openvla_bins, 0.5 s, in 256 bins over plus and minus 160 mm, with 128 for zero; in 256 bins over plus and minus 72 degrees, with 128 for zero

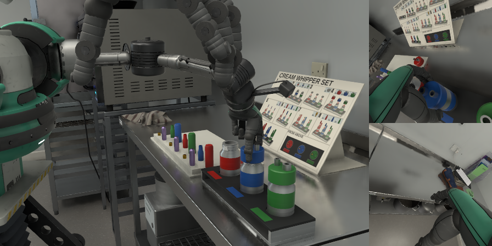R -27 -43 286, 3 97 24, 99 1 -14, 96, tips 15 -12 123, 21 106 124, 4 106 125, -13 107 122, -28 104 102. L 166 69 863, 4 97 24, -36 24 -90, 62, tips 15 -8 124, 24 -85 125, 7 -85 126, -10 -40 66, -22 -39 59. Base. Camera 426, -3 -97 -25

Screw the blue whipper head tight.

128 128 128 128 128 128 255 128 128 128 128 128 128 128 128 128 128 128 128 128 128 128 128 127 128 128 131 130 103 128 123 128 129 132 128 128 132 128 128 128 128 128 128 128 128 128 128
